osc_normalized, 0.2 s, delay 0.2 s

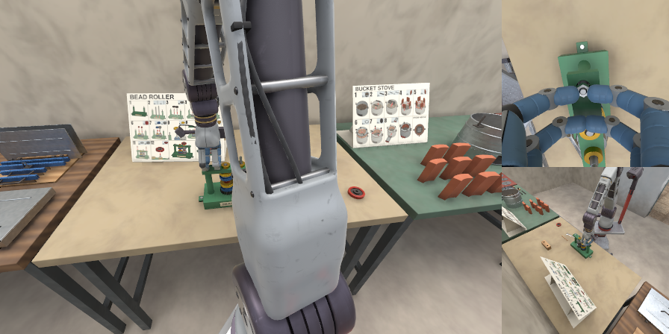R 675 -236 147, 0 0 -100, 61 -79 0, 7, tips 18 -13 131, 18 10 131, -18 6 129, -18 -6 130. Head -56 37. Camera 283 118 530, 45 -66 -60, -82 -57 0

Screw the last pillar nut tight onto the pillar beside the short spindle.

[-0.001, 0.045, 0.004, -0.003, -0.002, -0.680, 1.00, 0.000, 0.000, 0.000, 0.000, 0.000, 0.000, 0.000, 0.000, 0.000, 0.000, 0.000, 0.000, 0.000, 0.000]
